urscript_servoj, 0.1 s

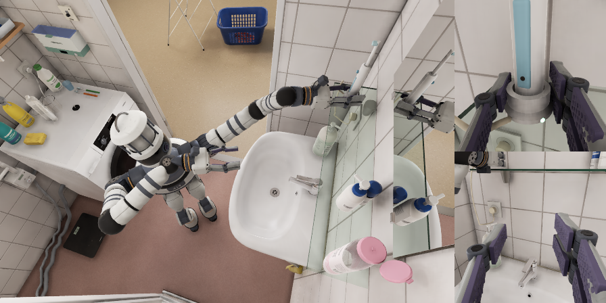R joints 147 4 109 105 52 44 79, 270 254 1277, 39 92 -1, 92 -39 0, 54. L joints 14 111 -122 75 35 79 33, 313 701 1375, 46 89 -3, 89 -46 -1, 43. Torso joints 403. Camera 651 102 2053, -46 16 -87, 46 88 -9
servoj([2.5676, 0.0697, 1.9003, 1.8249, 0.9036, 0.7604, 1.3811]) # right
rq_move(140) # right
servoj([0.2417, 1.9332, -2.1314, 1.3176, 0.6055, 1.3773, 0.5681]) # left
rq_move(164) # left
set_torso([0.403])

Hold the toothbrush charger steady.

servoj([2.5667, 0.0705, 1.9004, 1.8258, 0.9031, 0.7600, 1.3814]) # right
servoj([0.2423, 1.9336, -2.1306, 1.3163, 0.6077, 1.3771, 0.5656]) # left
rq_move(185) # left
